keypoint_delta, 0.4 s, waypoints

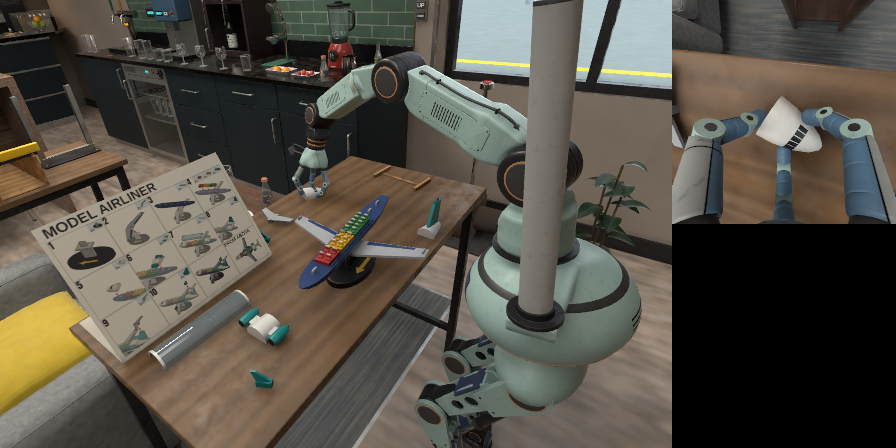R -119 613 1167, -20 98 -10, 85 22 47, 46, tips 0 -31 146, 27 15 146, -27 15 146. Base. Camera 631, -3 54 84, 100 5 0

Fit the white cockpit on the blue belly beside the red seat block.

R500471495514503503486497493t500507498i490495497m510495497
